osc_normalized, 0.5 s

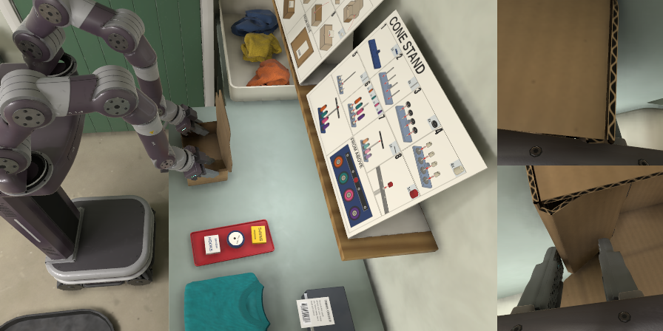R 522 -57 70, 62 25 -74, -22 96 15, 39. L 501 139 29, 68 10 -73, -11 99 3, 14. Base. Camera 509 -706 1075, 11 54 -83, 99 -10 7

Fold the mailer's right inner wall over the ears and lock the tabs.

[0.004, -0.019, -0.188, -0.208, -0.025, -0.184, 0.38, 0.000, 0.000, 0.000, 0.000, 0.000, 0.000, 0.80, 0.000, 0.000, 0.000]
